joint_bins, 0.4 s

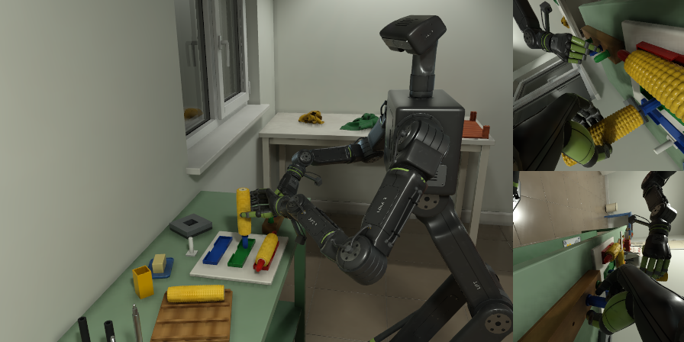R joints 17 46 -33 105 81 -49 -98, 466 -159 54, 64 18 -75, -26 97 1, 16, tips 15 25 124, 15 69 125, 6 43 74, -10 40 66, -22 39 59. L joints 31 39 -59 113 -2 -27 -35, 522 51 145, 97 -3 -24, 5 100 7, 38, tips 15 -18 124, 21 -71 125, 5 -71 125, -13 -70 122, -27 -67 109. Torso joints 463. Base. Camera 231 1324 743, 19 -92 -34, -98 -19 -3

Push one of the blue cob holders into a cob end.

128 128 128 128 128 128 128 34 128 131 128 128 125 128 128 128 128 128 128 128 128 128 128 128 128 128 128 128 128 128 60 127 128 128 128 128 128 128 128 128 128 128 128 128 128 128 128 128 128 128
